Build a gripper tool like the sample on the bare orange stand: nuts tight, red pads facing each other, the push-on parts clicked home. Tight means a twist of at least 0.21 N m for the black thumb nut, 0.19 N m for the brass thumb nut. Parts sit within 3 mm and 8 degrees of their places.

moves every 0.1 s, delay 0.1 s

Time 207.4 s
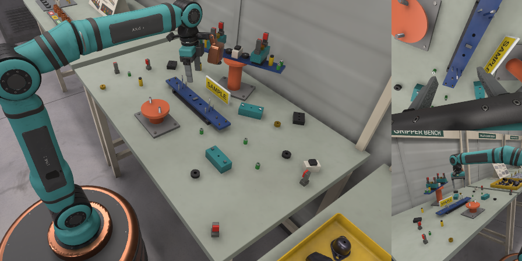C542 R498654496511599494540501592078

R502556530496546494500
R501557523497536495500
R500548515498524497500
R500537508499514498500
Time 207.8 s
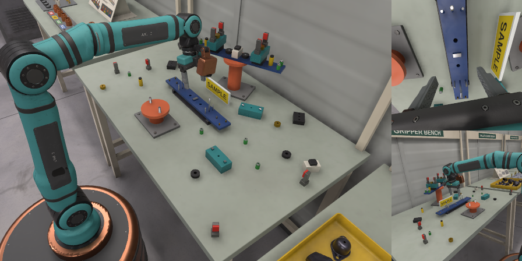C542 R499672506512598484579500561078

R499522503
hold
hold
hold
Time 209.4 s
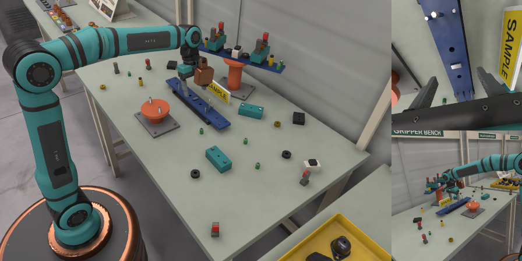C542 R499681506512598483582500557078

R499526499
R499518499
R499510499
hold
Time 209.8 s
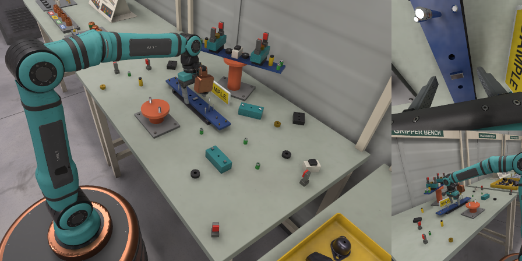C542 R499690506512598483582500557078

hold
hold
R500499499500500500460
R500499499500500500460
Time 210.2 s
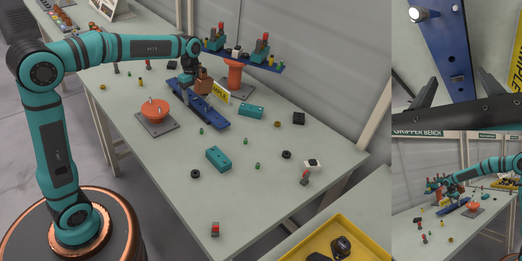C542 R499690506512598483582500557078

R500499499500500500460
R499499499500500500490
R499499499500500500490
R499499499500500501490
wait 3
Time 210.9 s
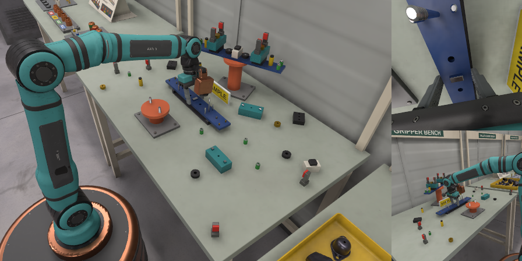C542 R499690506512598483582500557056

hold
R500499499500500500500
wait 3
R499491499
R498481498
R492463494
R484447489
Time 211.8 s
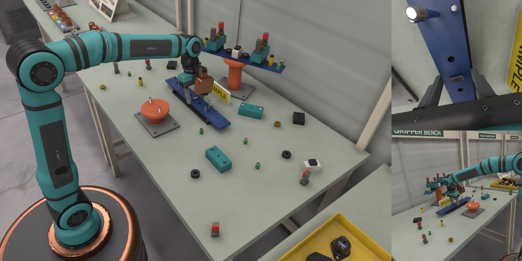C542 R499687506512598483582500557056

R471439481
R460442473
R450451465
R443462460
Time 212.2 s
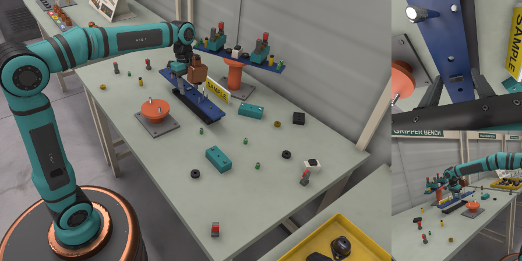C542 R491673501512598483582500557056

R439473457
R436483456
R438493457
R443501460
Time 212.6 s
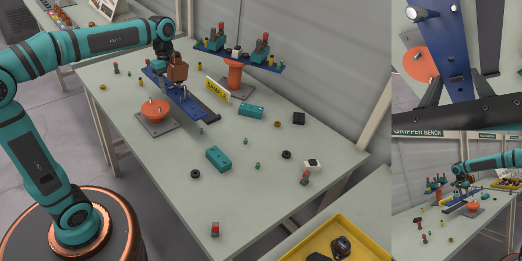C542 R473665489512598483582499557056

R458508470
R473512480
R486510490
hold
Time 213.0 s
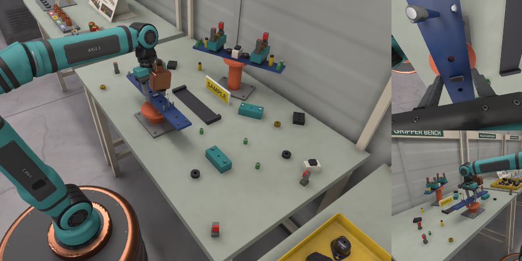C542 R461668480512598483582500557056

hold
hold
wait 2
R499499500
R499501501
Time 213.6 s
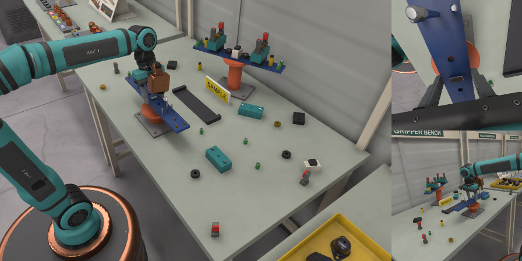C542 R460669479512598483582500557056

R499503501
R500504500
R500506500
R499508499
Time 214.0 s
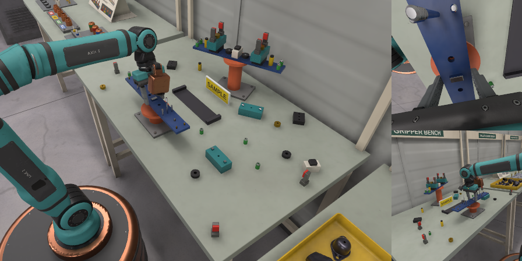C542 R460671479512598483582500557056

R499511499
R499513499
R499511499
R499509500
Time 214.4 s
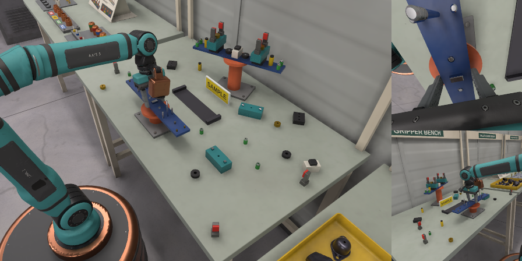C542 R460675479512598483582500557056

hold
R499501499
hold
hold
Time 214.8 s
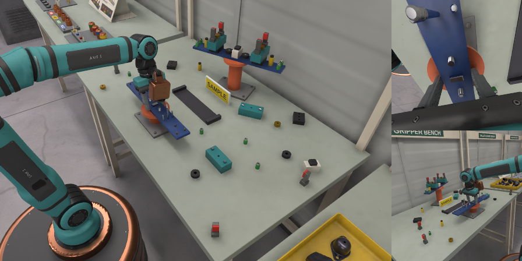C542 R460677480512598483582500557056

hold
R499499499500500500510
R499499499500500500509
hold
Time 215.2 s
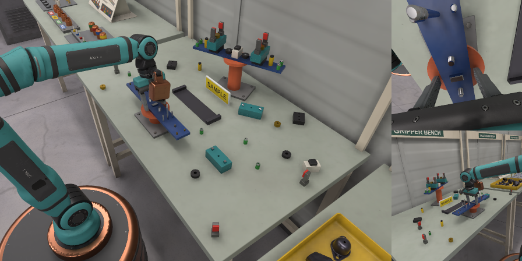C542 R460677479512598483582500557066

hold
R500500500
hold
hold
hold
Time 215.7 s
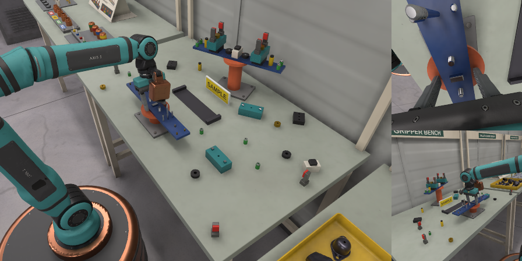C542 R460677479512598483582500557065

hold
hold
R499500500
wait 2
R499492499
R499485499
R499477494501496500500
R500474488501490500489
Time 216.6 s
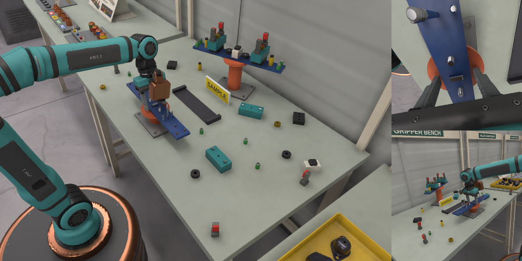C542 R460676480512598483582500557065

R503474477502479501500
R504476465503469501500
R506480454504459502500
R506484446505453502500
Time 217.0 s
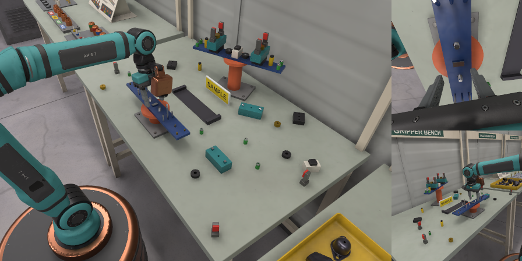C542 R461669475513598486572500569054

R508488442504450503500
R509491440504449503500
R513497440503449504500
R518504439502449504500
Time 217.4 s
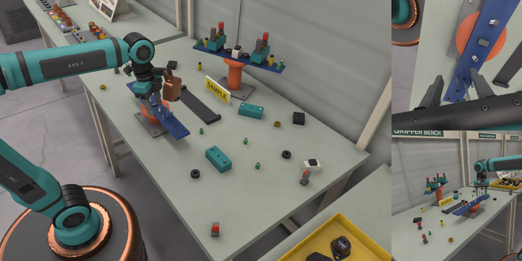C542 R463665458513599498531497595054

R523512439500449504500
R529520439498449504500
R534526440497450504500
R538531442496451504500
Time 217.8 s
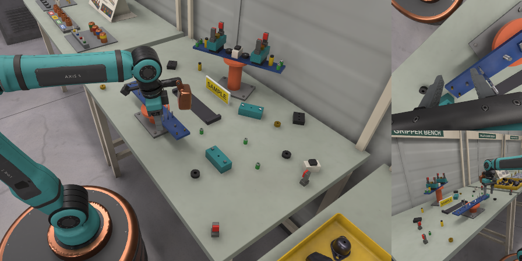C542 R471668439507600506473496596054

R542534445496454503500
R546536449495457502500
R548536453495460502500
R550534457495463501500
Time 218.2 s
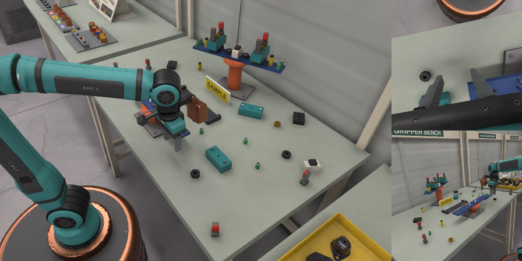C542 R483678423501600504432498573054

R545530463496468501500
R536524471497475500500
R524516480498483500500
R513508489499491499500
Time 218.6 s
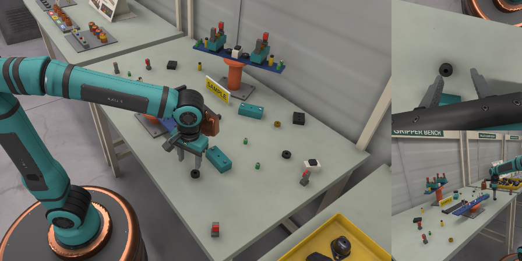C542 R495687413499600501413499550054

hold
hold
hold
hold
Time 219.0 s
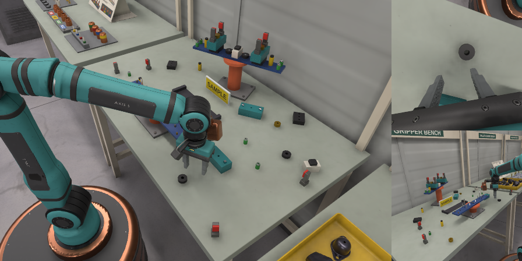C542 R499689410500600500410500543054

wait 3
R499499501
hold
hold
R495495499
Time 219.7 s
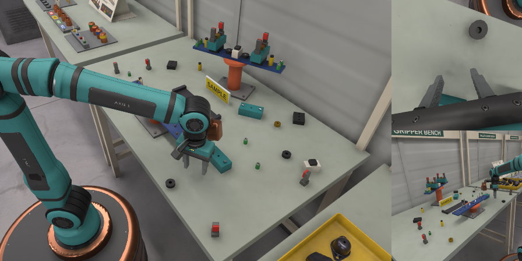C542 R499689410500600500410500543054

R489491496
R476489489
R463490482
R452496477
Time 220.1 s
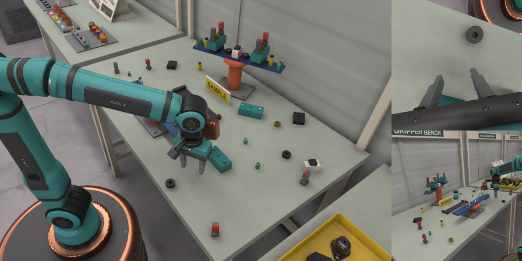C542 R495687408500600500410500543054

R448503475
R456513479
R468520485
R482523491
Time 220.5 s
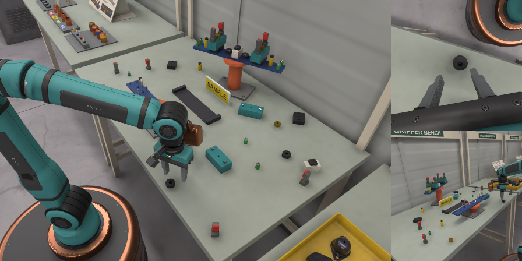C542 R481688401500600501410500543054

R491522495
R495515498
R498509499
hold
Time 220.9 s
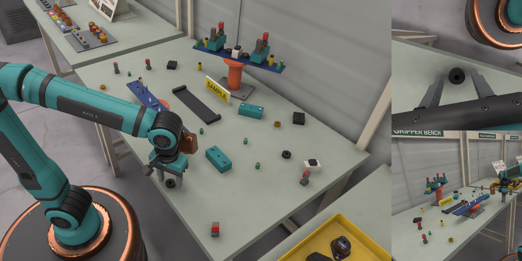C542 R478695400500600500410500543054

hold
hold
R499499500500500500460
R499499500500500500460
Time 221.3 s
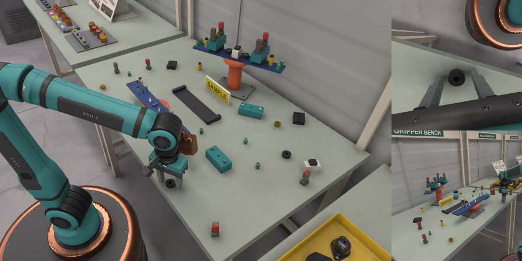C542 R478695400500600500410500543054

R499499500500500500460
R499499500500500500469
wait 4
R499491500
R498481502500498500500
R492464508500492500500
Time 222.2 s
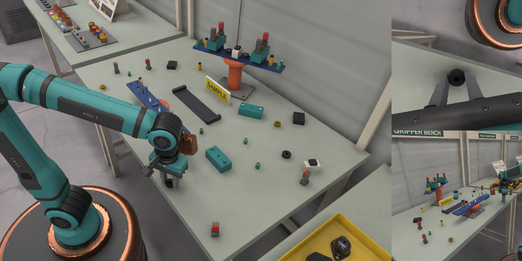C542 R478695400500600500410500543031

R485451516500483500500
R475446528500471500500
R468448539500459500500
R464455550500449500500
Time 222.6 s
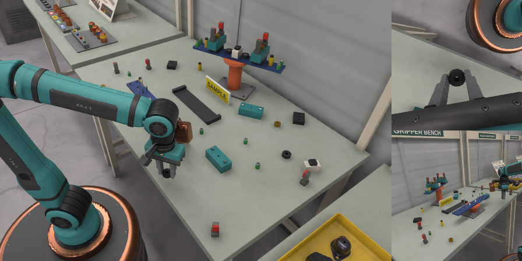C542 R475684403500600500405500531031

R463462557500442500500
R466469562501438501500
R470475565501436501500
R477481567501435501500
